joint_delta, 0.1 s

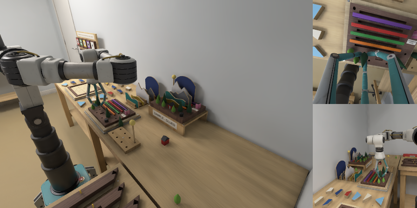R joints 88 43 -90 129 -93 90 15, 324 -88 79, 0 0 -100, -33 -95 0, 20, tips 0 -17 199, 13 7 199, -15 9 199. Torso joints 378. Base. Camera 31 -996 554, 56 67 -48, 76 -65 -2

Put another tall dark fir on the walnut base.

R494500497500493494500485t500514496i480488492m519489493 B500500500
